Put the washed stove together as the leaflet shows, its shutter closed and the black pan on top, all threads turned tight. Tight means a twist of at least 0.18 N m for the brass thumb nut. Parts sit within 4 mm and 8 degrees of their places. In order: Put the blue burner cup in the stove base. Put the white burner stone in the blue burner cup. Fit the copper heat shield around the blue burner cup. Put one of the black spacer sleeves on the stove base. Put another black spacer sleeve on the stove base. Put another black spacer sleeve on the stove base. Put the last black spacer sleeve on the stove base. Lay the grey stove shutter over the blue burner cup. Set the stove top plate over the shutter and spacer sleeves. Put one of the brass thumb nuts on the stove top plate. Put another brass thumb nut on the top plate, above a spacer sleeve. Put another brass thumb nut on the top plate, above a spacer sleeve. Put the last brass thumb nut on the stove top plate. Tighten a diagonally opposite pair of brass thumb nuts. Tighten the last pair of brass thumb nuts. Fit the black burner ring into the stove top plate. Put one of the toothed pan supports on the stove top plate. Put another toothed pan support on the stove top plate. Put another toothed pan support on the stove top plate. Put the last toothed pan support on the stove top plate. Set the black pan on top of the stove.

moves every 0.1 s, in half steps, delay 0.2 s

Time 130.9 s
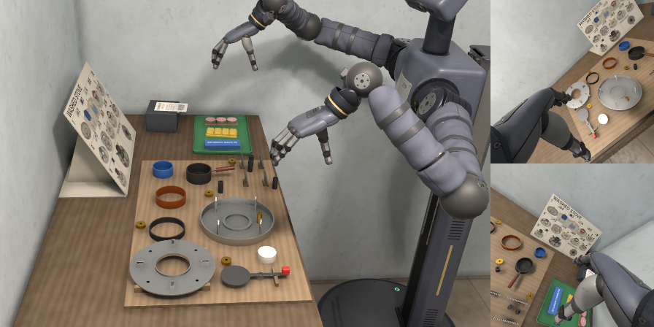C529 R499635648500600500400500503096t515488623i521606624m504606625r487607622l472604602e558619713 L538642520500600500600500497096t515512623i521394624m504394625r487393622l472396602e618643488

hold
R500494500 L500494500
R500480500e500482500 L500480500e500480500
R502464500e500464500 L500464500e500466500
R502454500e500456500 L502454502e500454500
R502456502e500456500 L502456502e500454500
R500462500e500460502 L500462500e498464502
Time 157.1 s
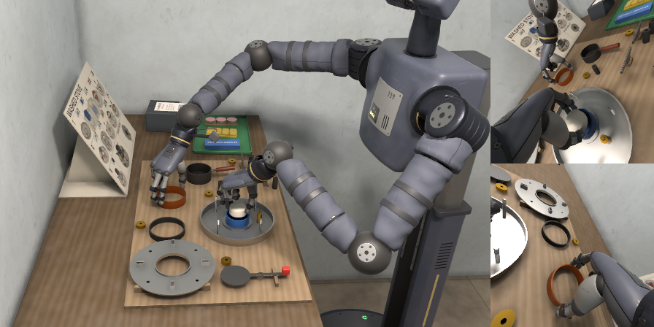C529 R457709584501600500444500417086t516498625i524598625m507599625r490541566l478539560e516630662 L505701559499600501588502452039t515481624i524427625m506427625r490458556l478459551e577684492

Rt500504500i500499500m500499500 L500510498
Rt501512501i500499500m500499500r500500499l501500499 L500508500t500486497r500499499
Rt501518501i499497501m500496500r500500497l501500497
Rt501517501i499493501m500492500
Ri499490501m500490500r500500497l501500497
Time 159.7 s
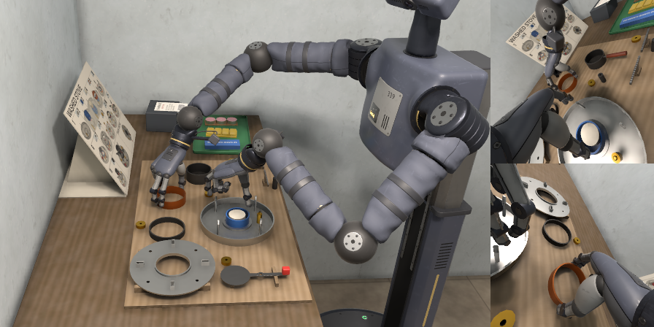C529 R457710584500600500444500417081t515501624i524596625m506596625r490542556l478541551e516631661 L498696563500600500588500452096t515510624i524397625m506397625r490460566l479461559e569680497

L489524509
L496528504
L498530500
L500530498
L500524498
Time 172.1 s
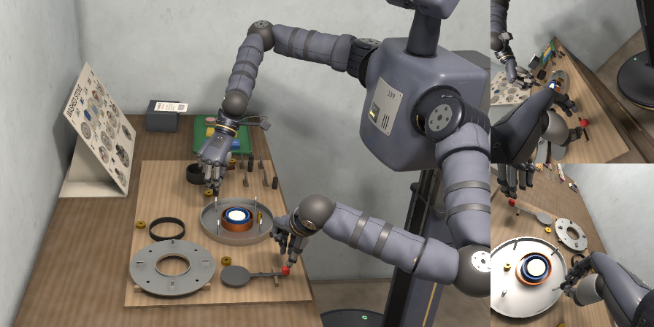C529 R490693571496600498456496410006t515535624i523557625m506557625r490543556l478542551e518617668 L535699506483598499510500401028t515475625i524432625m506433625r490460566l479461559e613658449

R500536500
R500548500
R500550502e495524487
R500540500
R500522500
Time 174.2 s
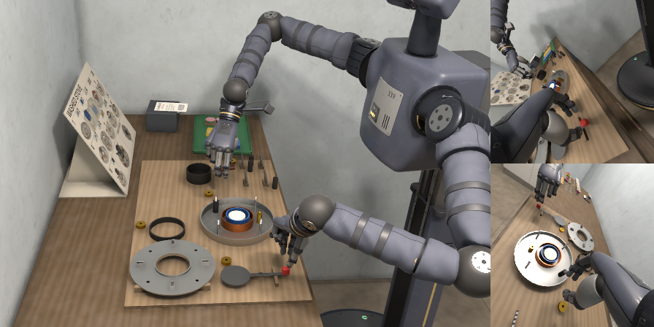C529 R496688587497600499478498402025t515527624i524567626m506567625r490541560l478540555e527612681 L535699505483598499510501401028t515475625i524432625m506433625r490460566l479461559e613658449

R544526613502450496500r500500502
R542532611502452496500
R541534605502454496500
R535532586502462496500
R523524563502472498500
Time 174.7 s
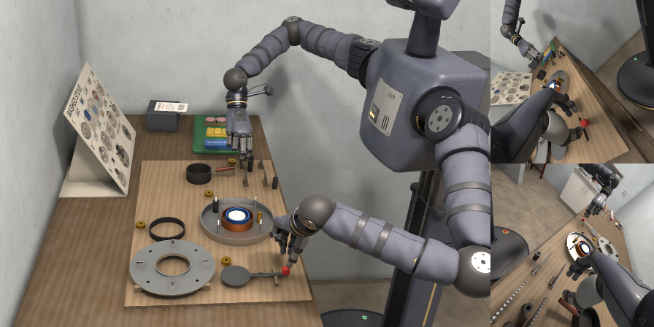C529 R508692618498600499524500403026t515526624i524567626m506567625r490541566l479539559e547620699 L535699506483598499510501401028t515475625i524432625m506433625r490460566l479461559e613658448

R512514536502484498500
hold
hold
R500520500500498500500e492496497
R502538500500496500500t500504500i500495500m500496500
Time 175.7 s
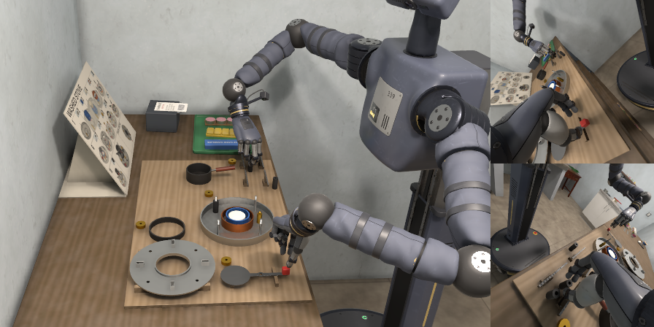C529 R514706632500600500546500411016t515531624i524561626m506562625r490541566l479539560e550623701 L535699506483598499510500401028t515475625i524432625m506433625r490460566l479461559e613658449

Rt499500500i500493500m500495500
Rt500503499i499497499m500499499
Rt501510497i499496497m500497498r500500499l500501499
Rt502516495i498495497m500496497r500500497l500500497
Rt503516495i498494497m500494497l501500497
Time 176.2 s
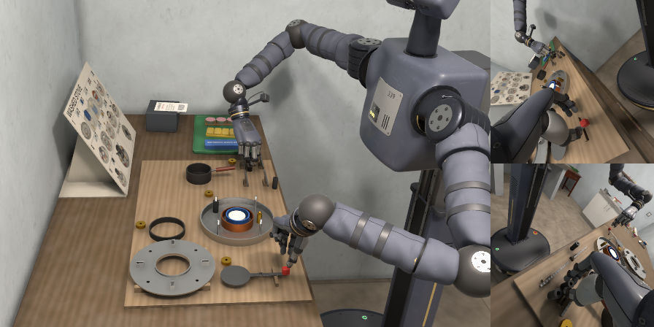C529 R514707632500600500546500411009t514532625i524554627m506557626r490541566l479539560e550623701 L535699506483598499510500401028t515475625i524432625m506433625r490460566l479461559e613658449

R500496500i498492497r500500497l501500497
R500482500m500493497r500500497l501501497
R500466496t502513496
R500454478500498500500r500500497l500500498
R503452452l500500498
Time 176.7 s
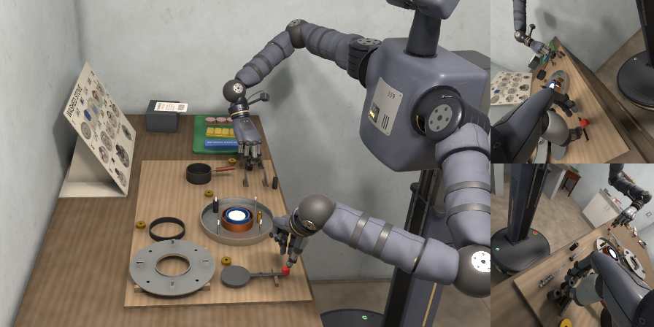C529 R514705632500600500546500411006t515535624i524556626m506557625r490541561l479539555e550623701 L535699506483598499510500401028t515475625i524432625m506433625r490460566l479461559e613658449

R504458422500496500500r500501497
R505466398500494500500e436488457
R506472388500494500500l500501499e428486444
R506476388500494500500t503514495r499501499e426490436
R508480388500494500500e427492426
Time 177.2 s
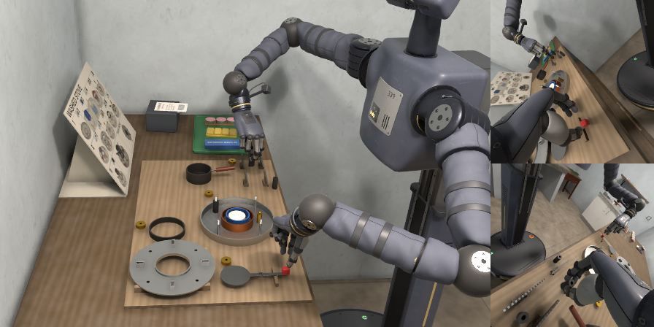C529 R515694616500600500549500413006t515535624i524555625m507557625r490541558l479540553e542620696 L535699506483598499510500401028t515475625i524432625m506433625r490460566l479461559e613658449

R506486388498494500500e430494418
R505492392498494500500r500501499l500501499e438498419
R506498404498494500500e450500422
R505508432
R502518460500498500500
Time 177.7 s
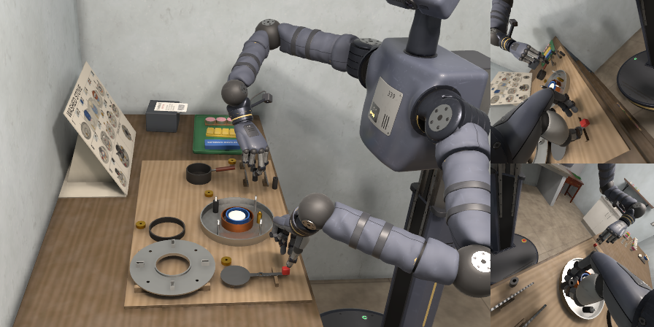C529 R517689585500600500554500416006t515535624i524555626m507557625r490542557l478541552e523618675 L535698506483598499510500401028t515475625i524432625m506433625r490460566l479461559e613658449

R502514484
R500504498
R500500502
hold
R500500500498500502500
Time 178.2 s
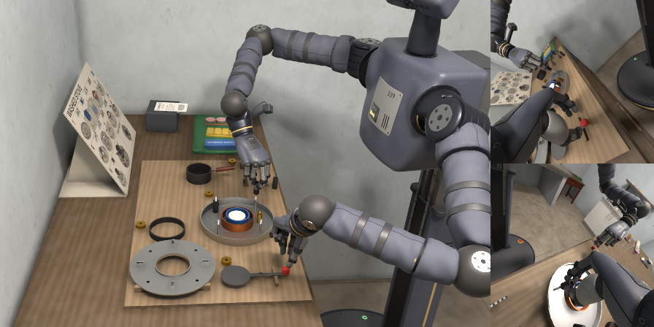C529 R517691574501600500556500417006t515535624i524555626m507557625r490543556l478542551e517619665 L535699506483598499510500401028t515475625i524432625m506433625r490460566l479461559e613658449

R500502502496500502500
R502504504494500501500
R502506502
R500508500
R500512500
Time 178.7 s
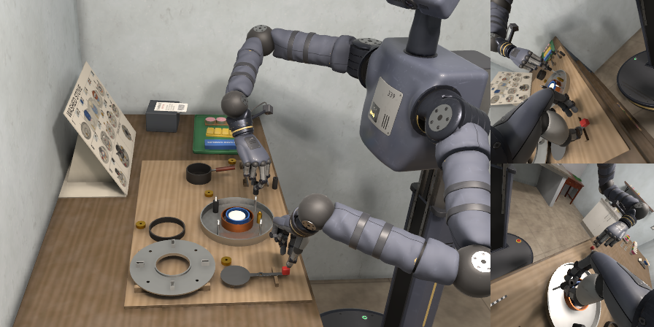C529 R517692574500600497556498417006t515535624i524555626m507557625r490543556l478542551e518620667 L535699505483598499510501401028t515475625i524432625m506433625r490460566l479461559e613658449

R500520500
R500534500
R500546502
R500548502e497522490
R500544500e497514492
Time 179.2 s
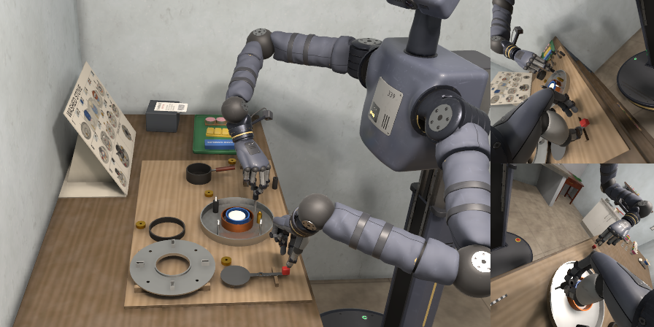C529 R517697574499600497556498417006t515535624i524555625m507557625r490543556l478542551e518623667 L535699505483598499510501401028t515475625i524432625m506433625r490460566l479461559e613658449

R500526500
hold
hold
Rt503510497i498494498m499495498
R500498500t501503499i499498499m500498499
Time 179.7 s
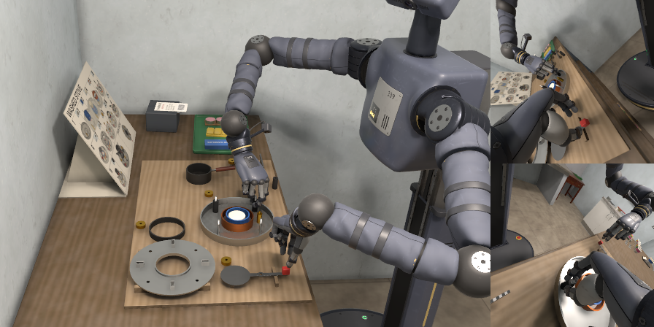C529 R517706575500600497556498417006t515535624i524555626m507557625r490543556l478542551e517627665 L535699505483598499510500401028t515475625i524432625m506433625r490460566l479461559e613658449

Rt500499500i500501500m500501500
R500496500t500498500i500502500m500502500
R500478500t500497500i500503500m500503500
R504458504t500501500i500499500m501500500
R513442526500506500500t500496500i500505500m500505500
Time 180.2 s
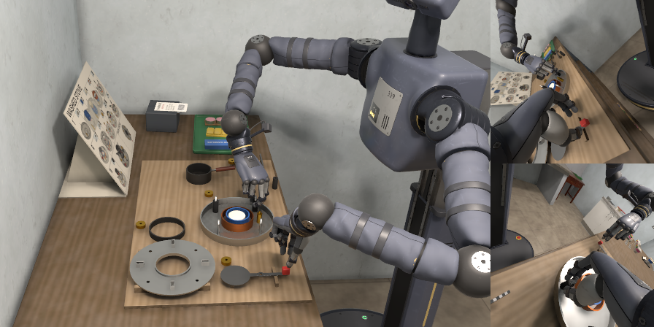C529 R517706575499600497556498417010t515533624i524557626m506559625r490543556l478542551e517627665 L535699505483598499510500401028t515475625i524432625m506433625r490460566l479461559e613658449

R523438551500512500500t500495500i500509500m500507500r500498504l500499501
R536460578502518498500r500499504l501498505e551468584
R546490597504522498500t500497500r500500505l500499504e570482598
R548514600502522498500r500499505l500499503e581498593
R543524591502520498500r500499505l501498503
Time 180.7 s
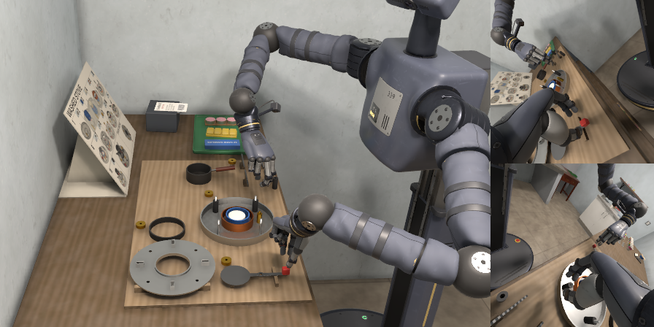C529 R522693585499600498548498413023t515528624i524566626m507566625r490541559l478540553e525619679 L535699505483598499510501401028t515475625i524432625m506433625r490460566l479461559e613658449

R533522570502516498500r500499503l501499503
R523520547502510498500r500500502
R512512523l500500501
Rl500500501
R500500500502500500500l500500501
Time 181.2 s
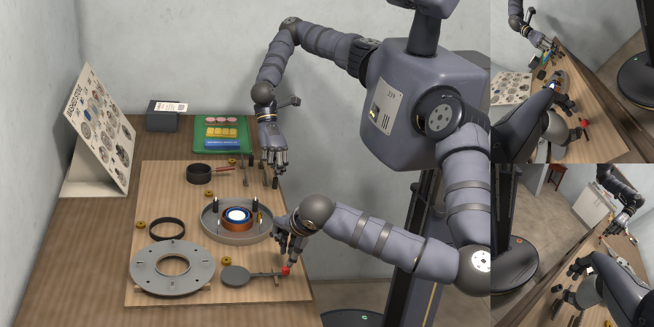C529 R533697607500600499533499406025t515527624i524567626m507567625r490540565l479539558e545620698 L535698506483598499510501401028t515475625i524432625m506433625r490460566l479461559e613658449

hold
hold
R498518500
R498536498t500503500i500494499m500496500
R498540498t500504500m500495500
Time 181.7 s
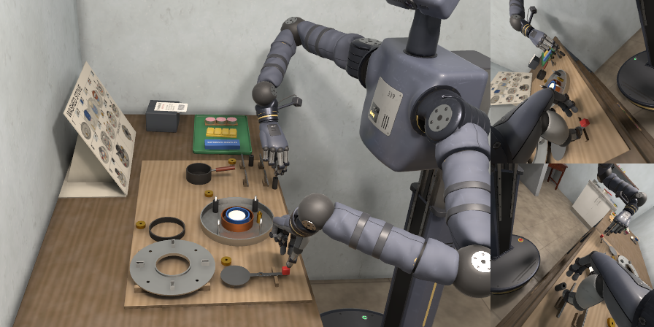C529 R533698608500600500533500405026t515527624i524567626m507567625r490541566l478539559e546620699 L535699505483598499510500401028t515475625i524432625m506433625r490460566l479461559e613658449

R500534500i500494500m500495500
R502520502t500503500i500496500m500495500
Rt500503500i500495500m500495500
R500500500t500503500i500495500m500495500
Rt500504500i500495500m500495500
